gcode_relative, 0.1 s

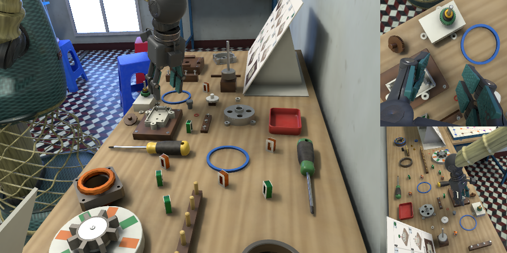R 594 -543 86, -12 25 -96, 92 40 -1, 56. Camera 563 -1341 423, 10 86 -51, 98 -16 -8

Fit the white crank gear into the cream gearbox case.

G91 G1 X17.8 Y4.3 Z0.2 A-1.9 B-1.5 C7.0 S55.6
